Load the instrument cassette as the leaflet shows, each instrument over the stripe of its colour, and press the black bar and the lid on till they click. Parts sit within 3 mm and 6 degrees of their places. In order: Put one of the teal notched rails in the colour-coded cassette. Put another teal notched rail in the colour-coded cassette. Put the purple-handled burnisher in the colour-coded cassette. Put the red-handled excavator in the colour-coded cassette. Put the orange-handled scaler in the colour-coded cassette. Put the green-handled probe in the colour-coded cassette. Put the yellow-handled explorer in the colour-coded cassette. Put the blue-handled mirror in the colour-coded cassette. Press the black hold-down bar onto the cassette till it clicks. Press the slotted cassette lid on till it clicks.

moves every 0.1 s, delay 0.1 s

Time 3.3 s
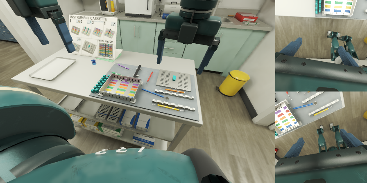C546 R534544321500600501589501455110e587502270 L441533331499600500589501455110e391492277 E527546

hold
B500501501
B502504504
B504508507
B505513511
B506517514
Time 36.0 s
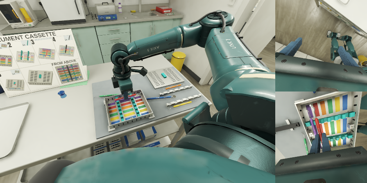C546 R487598336500600501532501405008e560525341 L382532223500600499582501558110e407492153 E465546

hold
hold
R499504501
R498509502499501500500
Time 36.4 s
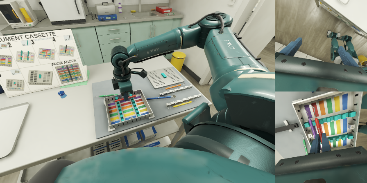C546 R487599336500600501532501405008e560526341 L382532223500600499582501558110e407492153 E465546

R499512501
R500512500
R500510499
R500508500
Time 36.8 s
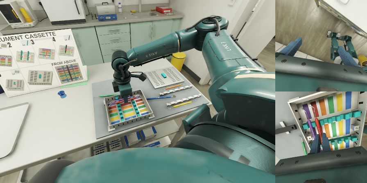C546 R487604336500600500532500405008e559528342 L382532223500600499582501558110e407492153 E465546

R500506500
R500503500500500500510
R500501500500500500505
hold
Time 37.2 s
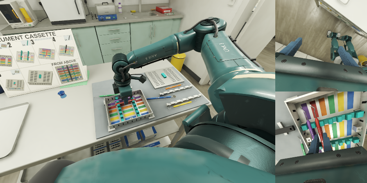C546 R487606336500600500532500405013e558529342 L382532223500600499582501558110e407492153 E465546

hold
hold
hold
R500491500
R501482500
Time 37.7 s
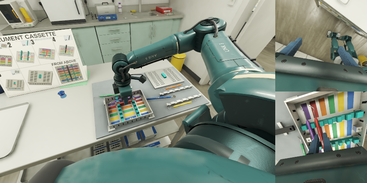C546 R487604336500600500532500405013e559528342 L382532223500600499582501558110e407492153 E465546

R504477501
R508476504
R517481509
R527488513500499500513
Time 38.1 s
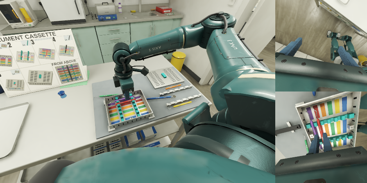C546 R491595338500600500532500405013e565525340 L382532223500600499582501558110e407492153 E465546

R537494517e539500488
R542498520e541503485
R544500521500500500500e541506482
R545501521
